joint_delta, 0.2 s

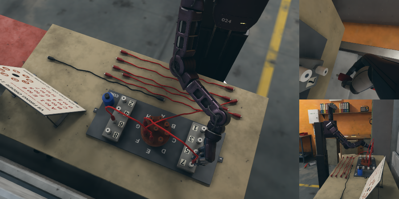R joints 36 4 -51 72 -25 -65 5, 613 -37 135, 43 -66 -62, 83 55 -1, 4, tips 13 28 104, 13 51 105, 6 38 53, -9 35 47, -18 35 43. Torso joints 791. Base. Camera 854 -160 1178, -40 -10 -91, -22 98 -1

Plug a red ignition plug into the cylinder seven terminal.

R500499500498500501501496t503525489i505475488m500500500r500499501l500500500 B500500500
